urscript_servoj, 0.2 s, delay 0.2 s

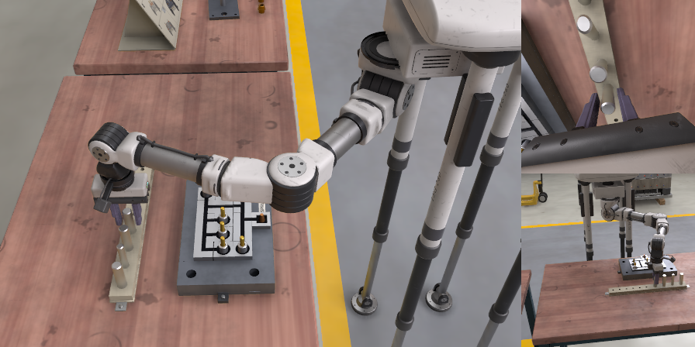R joints -54 89 87 79 -89 -93 68, 822 154 914, 0 0 -100, 100 -4 0, 33. Torso joints 640. Base. Camera 582 1038 1895, -4 -71 -70, -100 7 -1
servoj([-0.9442, 1.5577, 1.5111, 1.3709, -1.5474, -1.6237, 1.1896])
rq_move(179)
set_torso([0.640])
set_base([0.000, 0.000, 0.0000])

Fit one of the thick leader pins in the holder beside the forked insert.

servoj([-0.9431, 1.5659, 1.5029, 1.3696, -1.5533, -1.6336, 1.1894])
rq_move(255)
